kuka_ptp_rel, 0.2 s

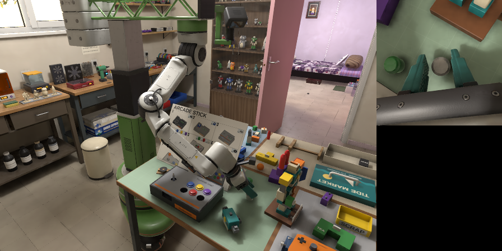R joints 96 67 -118 82 -73 33 -61, 749 -261 42, 55 32 -77, 50 -86 0, 39. Torso joints 512. Base. Camera 903 -1016 686, -46 78 -43, 86 50 -1

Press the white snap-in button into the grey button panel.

GRIP(0.3)
